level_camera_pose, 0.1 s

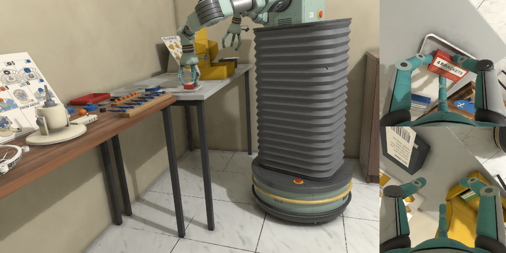R 261 103 2003, -24 94 24, -27 18 -95, 75, tips 0 -46 147, 39 23 147, -39 23 146. L -16 233 1484, 0 100 0, 69 0 -73, 47, tips 0 31 146, 26 -15 146, -28 -17 146. Base. Camera 1029, -3 30 95, 100 10 0
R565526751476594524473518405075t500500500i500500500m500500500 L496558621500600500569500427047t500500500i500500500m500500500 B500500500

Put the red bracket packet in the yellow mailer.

R565526751476594524473517405075t500499500 L496546621500600500569500427032t500489496i486508494m515511494
